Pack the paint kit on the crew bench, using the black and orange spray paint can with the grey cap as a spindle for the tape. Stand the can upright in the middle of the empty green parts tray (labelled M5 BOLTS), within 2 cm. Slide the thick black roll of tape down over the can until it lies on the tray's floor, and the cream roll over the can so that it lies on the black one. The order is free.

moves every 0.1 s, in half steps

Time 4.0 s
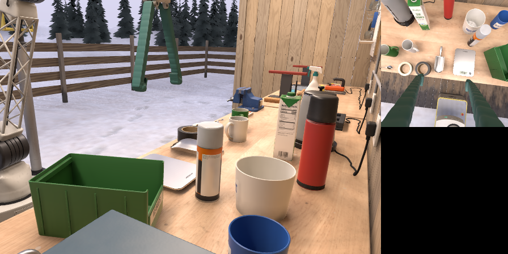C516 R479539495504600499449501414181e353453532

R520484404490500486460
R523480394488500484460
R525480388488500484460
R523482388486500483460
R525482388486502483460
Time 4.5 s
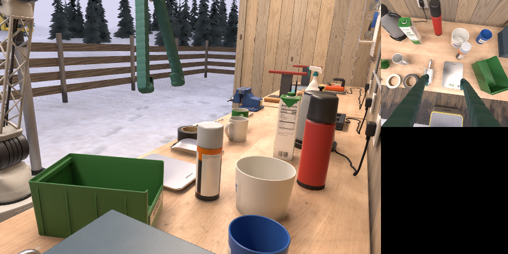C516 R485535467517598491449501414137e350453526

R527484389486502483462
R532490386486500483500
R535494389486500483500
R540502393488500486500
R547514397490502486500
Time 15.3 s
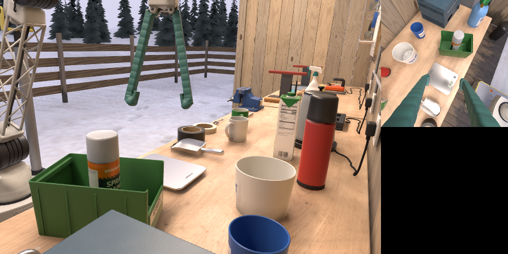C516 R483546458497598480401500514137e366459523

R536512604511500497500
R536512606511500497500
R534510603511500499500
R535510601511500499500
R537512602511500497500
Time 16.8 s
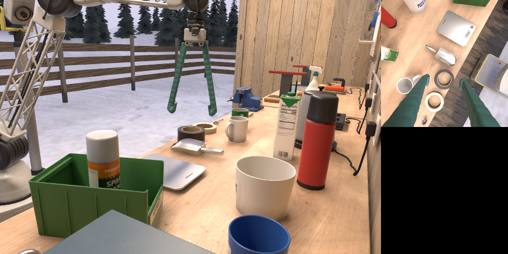C516 R508570530499600498401499514137e381464541

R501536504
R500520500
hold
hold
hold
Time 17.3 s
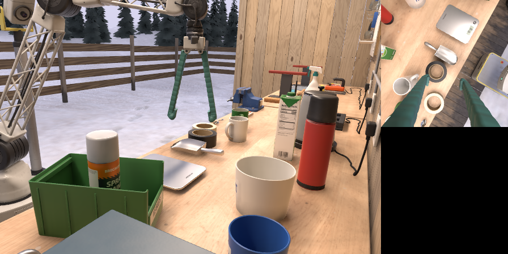C516 R508575530500600500401500514137e380464541

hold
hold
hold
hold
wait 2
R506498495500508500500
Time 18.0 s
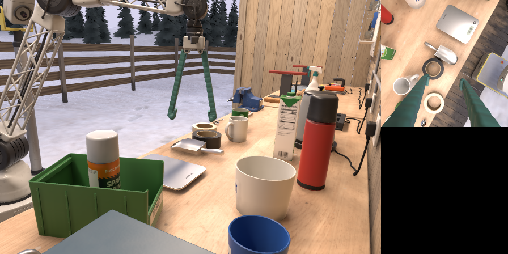C516 R508575530500600500401500515137e380464541

R511498491500518500500
R516498484500526500500
R519498479500532500500
R528498471500536500500
R536504465500536500500
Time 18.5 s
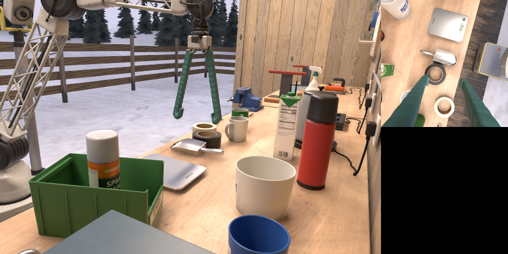C516 R514575525500600500409500541137e385467539

R548516454500534500500
R554534450500532500500
R539558462500520500500
R517570485499508497500
R503562497
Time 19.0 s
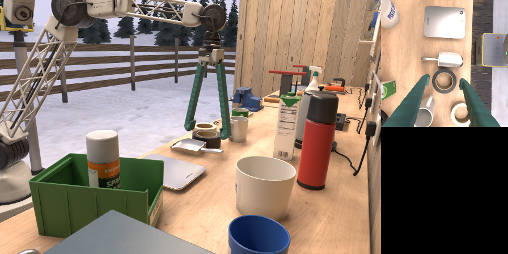C516 R523588516499600501418499558137e397474533

R500548500
R500526500
hold
hold
hold
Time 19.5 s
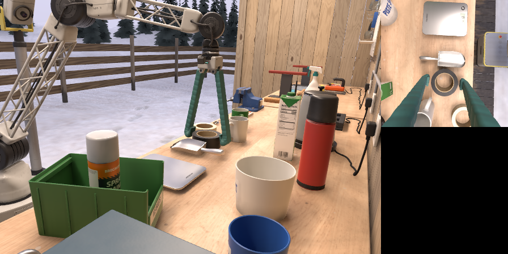C516 R523592516500600500418500557137e396474534

hold
R498500499500500500466
hold
hold
hold
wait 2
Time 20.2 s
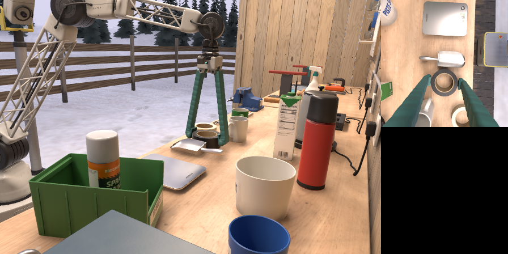C516 R523592516500600500418500557118e396474534

hold
hold
hold
hold
hold
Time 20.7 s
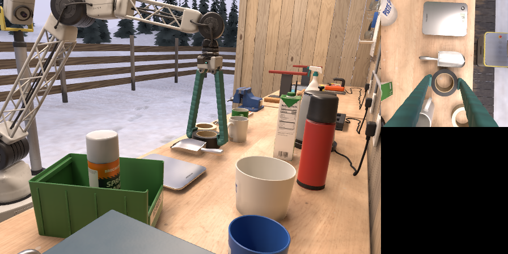C516 R523592516500600500418500557114e396474534

hold
R500478500
R499452497
R497424495
R495408490
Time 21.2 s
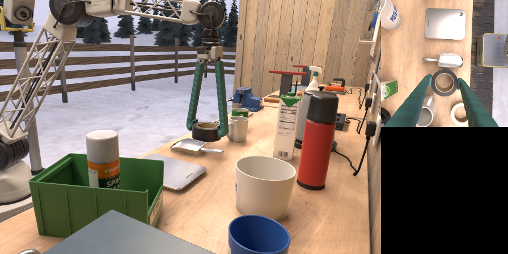C516 R523581515500600500418500557114e395473534

R491396482
R485394468500498500500
R474402450500494500500
R467414433499492502500
R461430418499492502500
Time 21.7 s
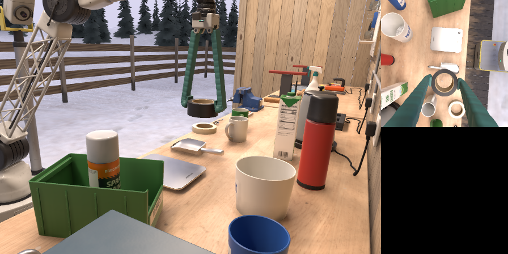C516 R517556503501600500416500554114e392471529

R456448408499492502500
R451462403499490502500
R450472400497490501500
R450478398497490501500
R449478398497488501500
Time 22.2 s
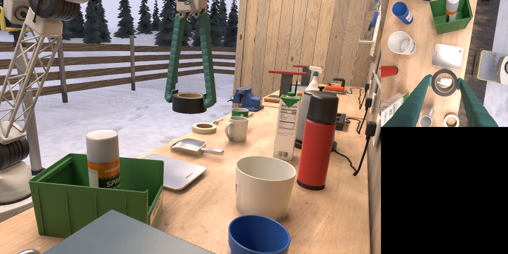C516 R504548477501600501411500546114e385469518

R449478398497488501500
R449478398496490501500
R449480398496490501500
R450480398497490501500
R450480398497488501500
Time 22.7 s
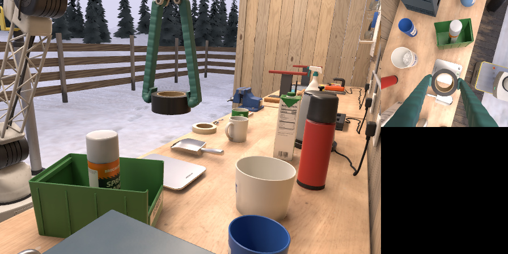C516 R490542450501600501407501536114e379468508

R450480398497488503500
R448478400497490503500
R450478400497490501500
R448478400497490501500
R450478398497490501500
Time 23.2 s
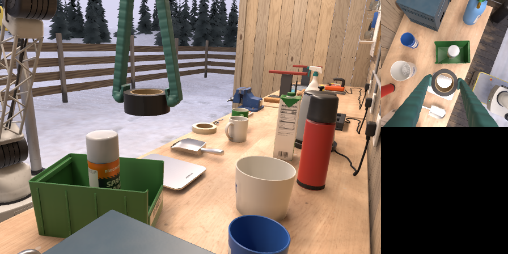C516 R476537423501600501404501527114e376471494

R450480398497488501500
R450480398497488501500
R448480400497490503500
R452484401497490503500
R456494413497490501500
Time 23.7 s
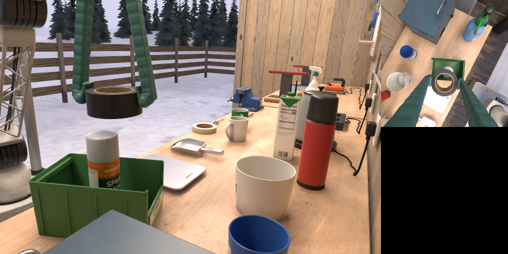C516 R463532397501600501401501516114e376478478

R464506428499492502500
R477518455
R490526480
R497516497
hold
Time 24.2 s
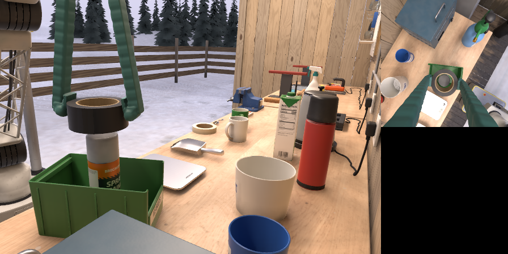C516 R459537388500600501401500514114e375480471

hold
R500498500
R500502500
R501514509
R501528515
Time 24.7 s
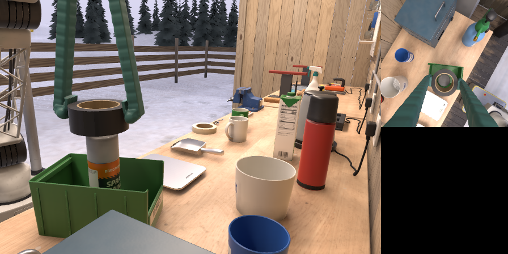C516 R459539389500600501401500514114e374479473

R501538511
R501544504
R500554500
R500566500
R500578500
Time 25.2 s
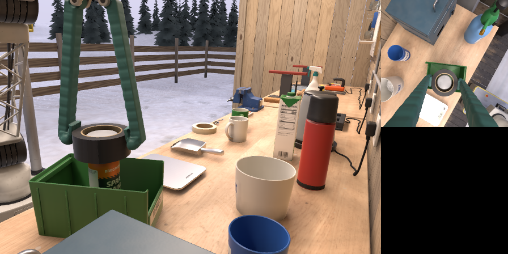C516 R460554390500600501401500514114e370475477

R499586502
R499590502
R500590500
R500588500
R500584500
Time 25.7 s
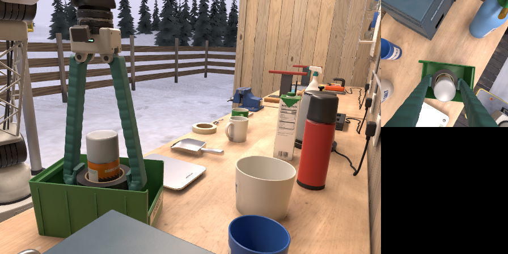C516 R459579390500600501401500514114e368473480

R499568502
R497554501
R498538499
R500528500
R500514500
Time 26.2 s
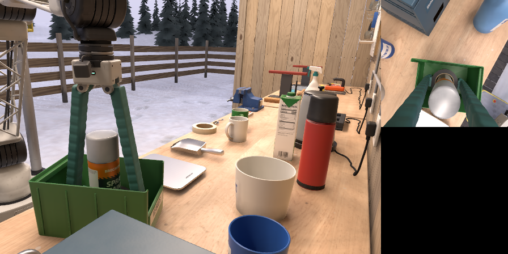C516 R459591390500600500401500514114e368473480

R500504500
hold
hold
R500500500500500500512
hold
hold
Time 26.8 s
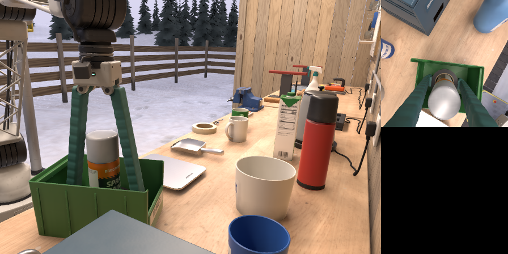C516 R459591390500600500401500514114e368473480

hold
hold
hold
hold
hold
R500480500500500500508
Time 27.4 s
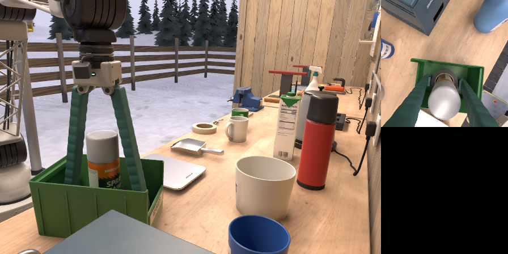C516 R459591390500600500401500514126e368473480

R500454500
R500428500
R500412500
R500398500
R499390502
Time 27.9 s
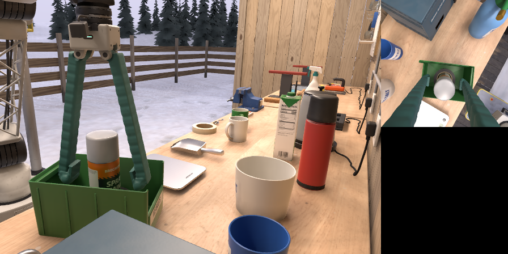C516 R459572390500600500401500514134e367472480

R499388502
R501388504
R508396521
R517410545
R529438574
